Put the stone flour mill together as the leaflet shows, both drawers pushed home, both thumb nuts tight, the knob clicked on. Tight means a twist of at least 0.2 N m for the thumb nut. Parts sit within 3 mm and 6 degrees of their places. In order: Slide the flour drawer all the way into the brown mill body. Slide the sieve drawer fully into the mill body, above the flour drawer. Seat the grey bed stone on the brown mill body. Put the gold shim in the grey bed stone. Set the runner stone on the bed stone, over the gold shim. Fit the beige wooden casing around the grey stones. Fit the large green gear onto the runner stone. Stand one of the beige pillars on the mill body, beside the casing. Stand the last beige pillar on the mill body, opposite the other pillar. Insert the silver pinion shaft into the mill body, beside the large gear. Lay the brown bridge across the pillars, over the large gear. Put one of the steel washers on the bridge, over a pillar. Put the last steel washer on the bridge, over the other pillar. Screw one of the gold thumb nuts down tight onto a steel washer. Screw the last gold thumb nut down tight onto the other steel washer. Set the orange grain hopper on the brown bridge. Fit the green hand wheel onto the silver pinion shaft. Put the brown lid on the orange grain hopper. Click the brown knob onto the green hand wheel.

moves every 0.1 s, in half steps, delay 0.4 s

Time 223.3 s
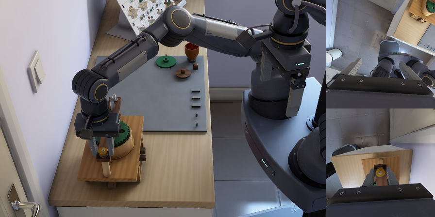C540 R451720469501600500400501495035e502656527 L553644431500600500475500597110e625614419

R501500502498386501500
R503498503500386500500
R501498502500386500500
R502498501500422500500
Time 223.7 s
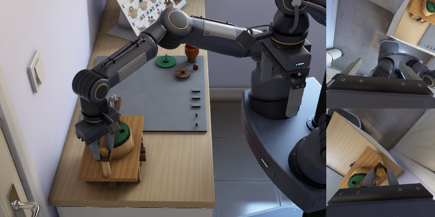C540 R451720469501600501427501432035e501659529 L553644431500600500475500597110e625614419

hold
R502498501500494500500
R502498501498500499466
hold
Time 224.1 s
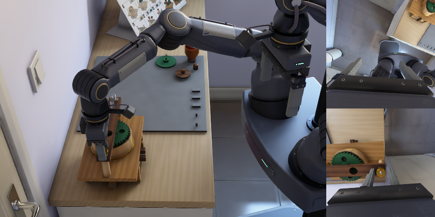C540 R451720469501600500499500400035e500660530 L553643431500600500475500597110e625614419

hold
hold
hold
hold
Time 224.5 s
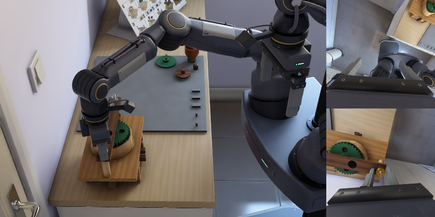C540 R451720468501600500524500403035e500660530 L553644431500600500475500597110e625614419

R501498502502502501500
R501498502502534501500
R501498502502576501500e502500499
R501498502502602501500
R501498502502608501500
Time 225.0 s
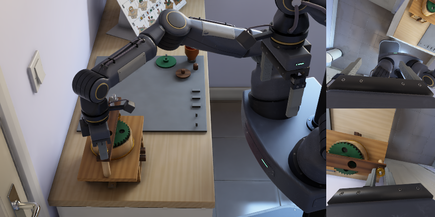C540 R451720468501600500524499403025e500660530 L553644431500600500475500597110e625614419

R501498502502610501500
R501498502502610501500
R501498502500608500500e503494497
R501498502501608498500
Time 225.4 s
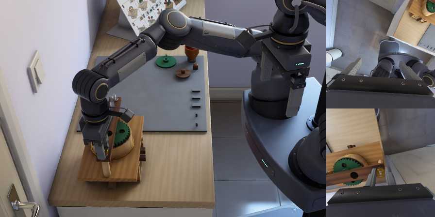C540 R451720468501600500472500404025e500660530 L553643431500600500475500597110e625614419

R501498502501608498500
R501498502502608499500
R501498502502608499500
R501498502500610500500e502494494
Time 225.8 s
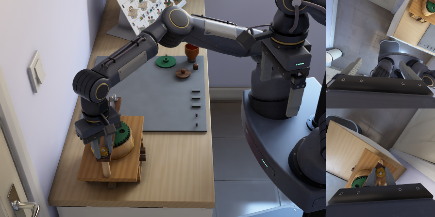C540 R451720468501600499418500443025e501658529 L553644431500600500475500597110e625614419

R501498502500608500500
R501498502500608500500
R501500502500610500500
R501500502500608500500
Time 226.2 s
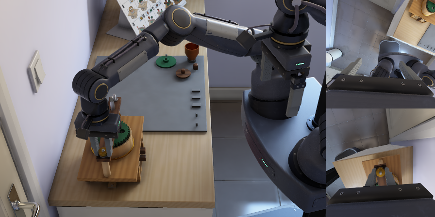C540 R451720468501600500403501525025e502656527 L553644431500600500475500597110e625614419

R501500502501608498500e504496493
R501500502501610498500
R501500502501610498500
R501500502500606500500
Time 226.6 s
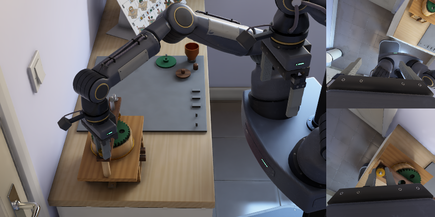C540 R451720468500600499447501585025e504654527 L553644431500600500475500597110e625614419

R501500502502586501500
R501500502502558501500
R501498502500538500500e498504499
R501498502500532500500
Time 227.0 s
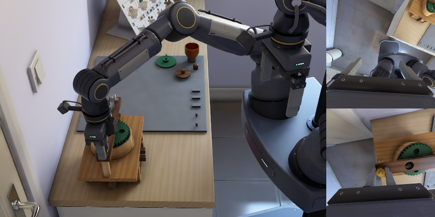C540 R451720468501600499521501598025e505652525 L553644431500600500475500597110e625614419

R501498502500532500500
R501498502500532500500
R501498502500532500500
R501498502500532500500
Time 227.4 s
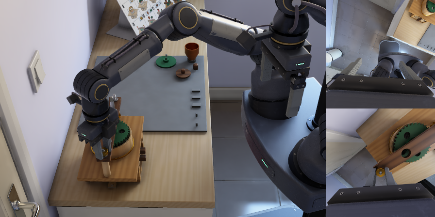C540 R451720468500600499558501581025e506651524 L553644431500600500475500597110e625614419

R501498502500534500500
R501498502500532500500
R501498504500532500500
R501498504500534500500
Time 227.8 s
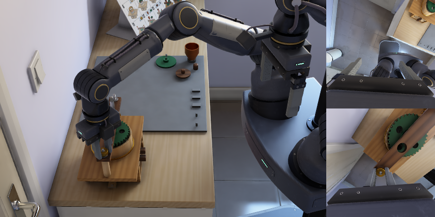C540 R451720468500600499575501566025e506650524 L553644431500600500475500597110e625614419

R501498502500528500500
R501498502500496500500
hold
hold
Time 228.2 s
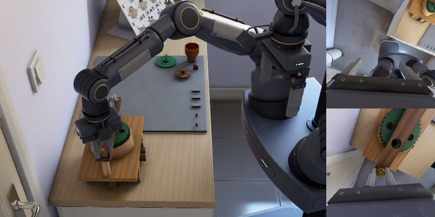C540 R451720468500600499588500548025e507650523 L553644431500600500475500597110e625614419

hold
hold
R502498501500520500500
R502498501500540500500
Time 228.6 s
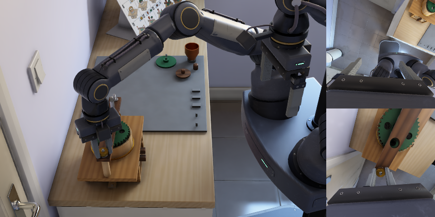C540 R451720468500600499589500546025e507649523 L553644431500600500475500597110e625614419

R502498501500554500500
R501498502500558500500
R501498502500556500500
R501498502500554500500
R501498502500556500500
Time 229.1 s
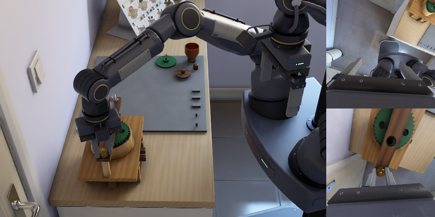C540 R451720468500600499595500530025e507649522 L553644431500600500475500597110e625614419

R502498501500552500500
R501498502500534500500
hold
hold
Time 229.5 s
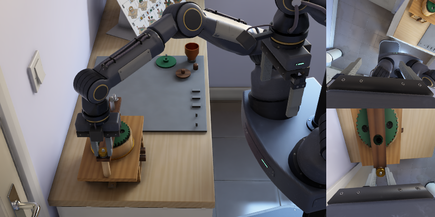C540 R451720469500600499600500497025e508648521 L553644431500600500475500597110e625614419

hold
R501498502499502502510
R501498502499502502509
hold
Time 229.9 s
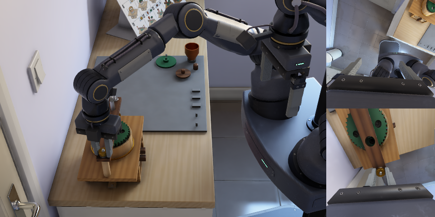C540 R451720468500600499596500473025e509648520 L553644431500600500475500597110e625614419

hold
hold
hold
R502490501
R502474501
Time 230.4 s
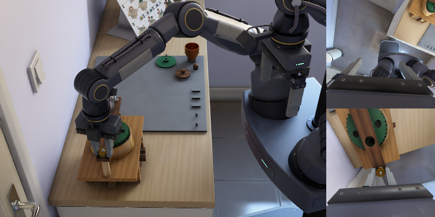C540 R451720469500600499596500472034e509647520 L553644431500600500475500597110e625614419

R515464519500492500500
R535466550500482500500e516448557
R553478581500470500500e524432588
R558494599500464500500
